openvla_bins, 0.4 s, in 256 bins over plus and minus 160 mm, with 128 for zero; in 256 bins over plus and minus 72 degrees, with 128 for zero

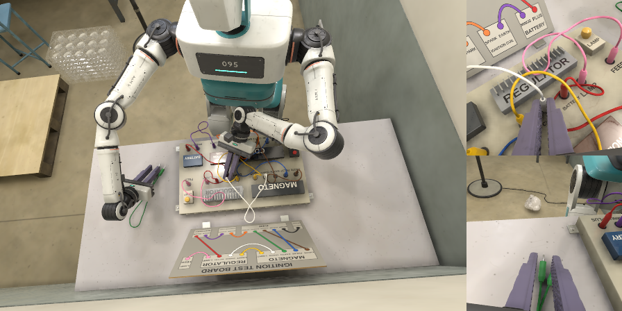R -324 56 1052, 21 -47 86, 97 17 -15, 21. L -20 81 1005, -24 85 46, -90 -38 23, 9. Base. Camera 1017, -9 -36 -93

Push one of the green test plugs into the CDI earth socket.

122 140 129 124 127 128 43 128 128 128 128 128 128 0 128 128 128
